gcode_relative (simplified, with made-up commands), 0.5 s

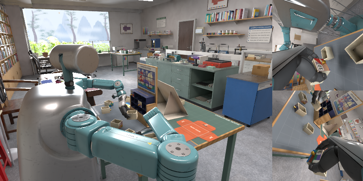R 450 -179 131, 28 -19 -94, 57 82 0, 48, tips 15 15 124, 21 78 125, 4 78 125. L 443 221 121, 41 -32 -85, 61 79 0, 48, tips 16 -15 124, 21 -78 125, 4 -78 125. Base. Camera 9 -743 628, 44 85 -30, 88 -47 -3

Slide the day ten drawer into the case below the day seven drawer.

T1 G91 G1 X0.0 Y0.0 Z0.0 A0.0 B0.0 C0.0 S33.5
T2 G91 G1 X14.1 Y128.0 Z12.8 A-1.8 B-2.5 C18.8 S33.3
